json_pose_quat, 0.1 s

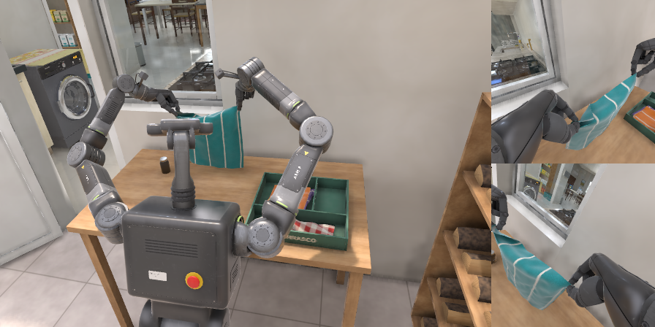R 621 -45 1101, 9 20 -98, 96 25 14, 0, tips 14 42 123, 17 53 125, 7 45 63, -10 43 56, -22 42 51. L 622 217 1070, -11 -57 -82, -95 31 -9, 0, tips 15 -42 123, 17 -53 124, 7 -45 63, -10 -43 56, -22 -42 51. Base. Camera -551 -347 1605, 82 21 -53, 20 -98 -6
{"right": {"position": [0.621, -0.045, 1.101], "rotation": [0.024, -0.602, -0.791, -0.107], "gripper": 0.000, "thumb": [0.014, 0.042, 0.123], "index": [0.017, 0.053, 0.125], "middle": [0.007, 0.045, 0.063], "ring": [-0.010, 0.043, 0.056], "little": [-0.022, 0.042, 0.051]}, "left": {"position": [0.622, 0.217, 1.070], "rotation": [0.219, 0.548, -0.779, 0.210], "gripper": 0.000, "thumb": [0.015, -0.042, 0.123], "index": [0.017, -0.053, 0.124], "middle": [0.007, -0.045, 0.063], "ring": [-0.010, -0.043, 0.056], "little": [-0.022, -0.042, 0.051]}, "base": [0.000, 0.000, 0.000]}

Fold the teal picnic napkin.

{"right": {"position": [0.623, -0.045, 1.091], "thumb": [0.017, 0.052, 0.119], "index": [0.019, 0.041, 0.120], "ring": [-0.010, 0.042, 0.056], "little": [-0.021, 0.041, 0.052]}, "left": {"position": [0.624, 0.217, 1.061], "rotation": [0.219, 0.547, -0.780, 0.211], "thumb": [0.017, -0.051, 0.119], "index": [0.018, -0.044, 0.120], "little": [-0.021, -0.041, 0.051]}}
